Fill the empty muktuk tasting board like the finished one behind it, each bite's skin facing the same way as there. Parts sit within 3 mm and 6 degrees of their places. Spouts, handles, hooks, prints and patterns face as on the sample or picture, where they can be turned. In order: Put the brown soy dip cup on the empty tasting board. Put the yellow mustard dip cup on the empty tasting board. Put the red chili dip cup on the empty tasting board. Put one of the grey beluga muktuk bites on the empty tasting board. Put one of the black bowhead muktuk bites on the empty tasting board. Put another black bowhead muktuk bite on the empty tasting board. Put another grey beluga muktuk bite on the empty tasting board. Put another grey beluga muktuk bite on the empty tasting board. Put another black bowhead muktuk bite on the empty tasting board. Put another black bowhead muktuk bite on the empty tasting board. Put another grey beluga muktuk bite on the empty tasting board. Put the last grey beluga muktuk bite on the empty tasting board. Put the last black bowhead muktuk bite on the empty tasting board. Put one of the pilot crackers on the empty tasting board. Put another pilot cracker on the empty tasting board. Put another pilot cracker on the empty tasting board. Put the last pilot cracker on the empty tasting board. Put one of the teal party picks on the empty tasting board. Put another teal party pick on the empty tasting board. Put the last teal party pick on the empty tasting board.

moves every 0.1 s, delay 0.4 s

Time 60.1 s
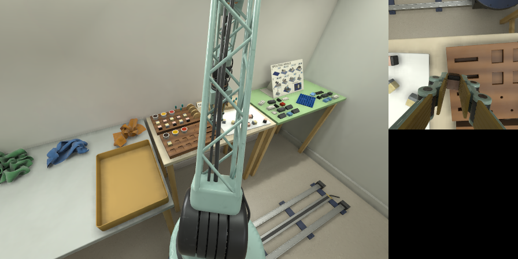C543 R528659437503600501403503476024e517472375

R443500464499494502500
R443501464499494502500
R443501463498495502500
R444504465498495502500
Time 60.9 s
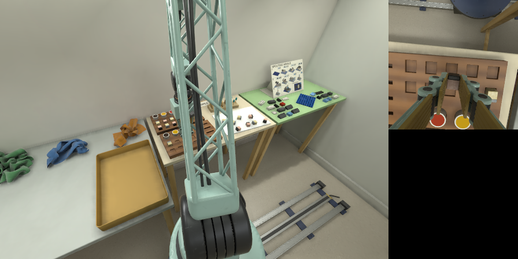C543 R484660410503600502407503463024e490466365

R496508498
R498503500
hold
R500501500
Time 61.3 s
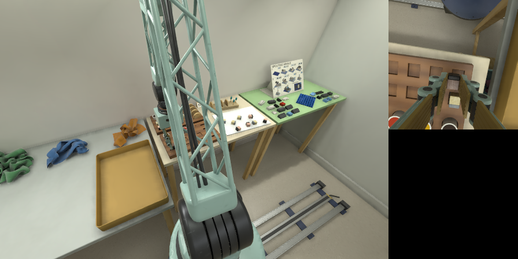C543 R468667399502600501409502458024e477469367

hold
hold
hold
R500502500
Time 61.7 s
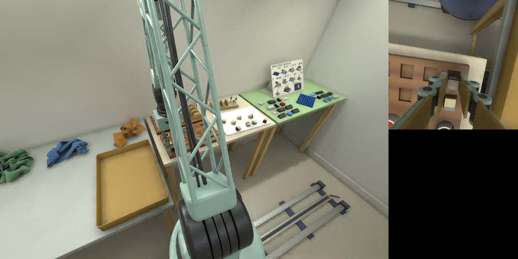C543 R467668399501600500410501457024e477470368

R500505500
R500507500
R500508500
R500506500
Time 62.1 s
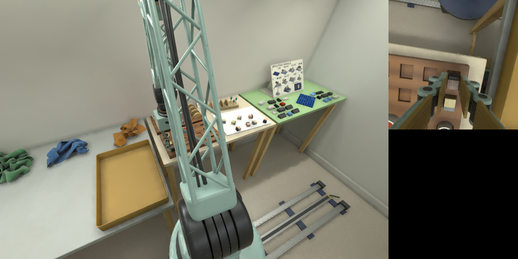C543 R467668399500600500410500457024e477470368

R500505500
R500503500
R500502500501500500509
hold
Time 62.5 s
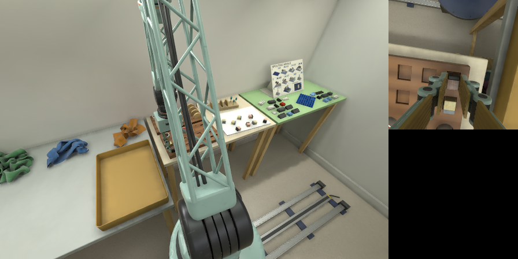C543 R467671398500600500410500457024e476472371

hold
hold
hold
hold
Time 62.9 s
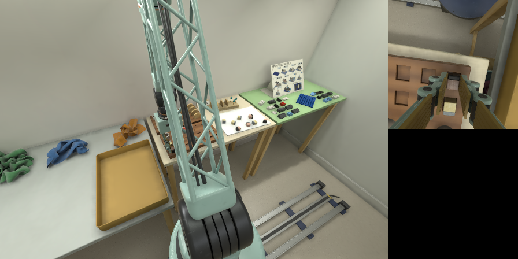C543 R467672398500600501410501457034e475473372

R500495500
R501489500
R503478502
R508472504500500500507
R520475509
